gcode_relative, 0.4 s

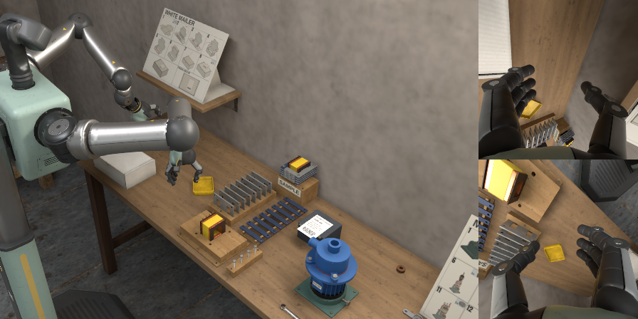R 461 -245 1009, 6 6 -100, -71 71 0, 60, tips 0 -40 145, 23 39 147, 0 38 147, -23 39 147. L 564 132 1019, 57 14 -81, 79 21 58, 75, tips 0 47 145, 23 -46 147, 0 -45 147, -23 -45 147. Base. Camera -358 -1510 2160, 53 62 -58, 77 -64 2

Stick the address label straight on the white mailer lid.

T1 G91 G1 X0.3 Y-1.2 Z-0.4 A0.0 B0.0 C0.0 S59.8
T2 G91 G1 X0.3 Y-1.2 Z0.0 A0.0 B0.0 C0.0 S75.4
M100 (base) 24.4 -113.2 -5.8
